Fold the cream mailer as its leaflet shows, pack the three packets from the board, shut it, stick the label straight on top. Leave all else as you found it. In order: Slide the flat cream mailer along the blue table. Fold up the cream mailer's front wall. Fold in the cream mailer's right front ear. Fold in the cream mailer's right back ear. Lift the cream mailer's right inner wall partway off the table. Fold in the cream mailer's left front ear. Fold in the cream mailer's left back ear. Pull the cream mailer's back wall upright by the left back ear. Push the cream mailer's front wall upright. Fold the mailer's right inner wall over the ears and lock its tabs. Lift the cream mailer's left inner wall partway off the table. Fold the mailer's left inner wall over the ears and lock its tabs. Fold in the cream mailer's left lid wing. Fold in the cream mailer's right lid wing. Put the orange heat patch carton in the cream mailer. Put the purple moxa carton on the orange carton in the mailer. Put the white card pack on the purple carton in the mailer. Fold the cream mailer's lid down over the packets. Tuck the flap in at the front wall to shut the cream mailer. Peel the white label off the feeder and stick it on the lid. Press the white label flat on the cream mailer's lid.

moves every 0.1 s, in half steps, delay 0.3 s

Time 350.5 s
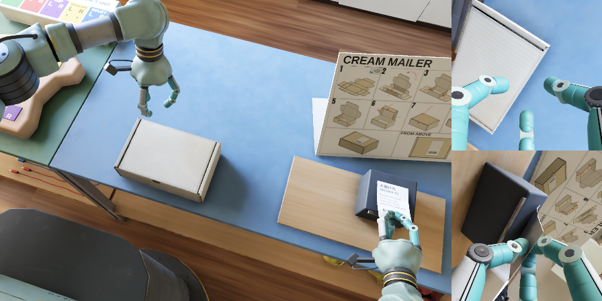C566 R596699296527542586513409540000t500495644i505504645m496505646e537675189 L454693367491596474434514573046t500531646i527484646m473484646e401627342

R433440533490500503500e514488510
R397458540487500504500e505504517
R373472543485502505500e501514525
R363480544483502505500e502518535
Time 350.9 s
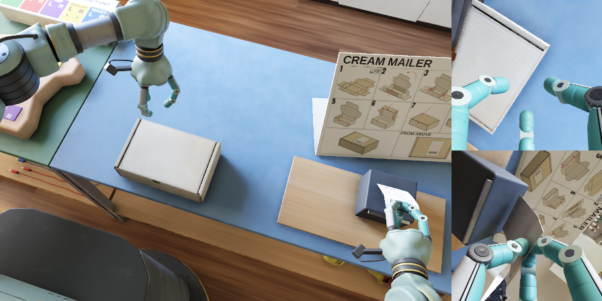C566 R595690299527543586513410541000t500495644i505504645m496505646e540671189 L454693367491596474434514573046t500531646i527484646m473484646e401627342

R359482545483502505500
R357482546483502505500
R357484546485502505500
R357486546489502505500e510522583
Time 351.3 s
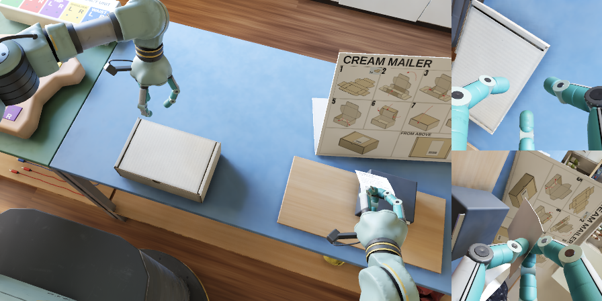C566 R578685305526551582515414548000t500495644i505504645m496505646e540672192 L454693367491596474434514573046t500531646i527484646m473484646e401628342

R357488546493500504500e499536594
R358492547e482550606
R361496551498500501500e464562615
R362500556502500499500
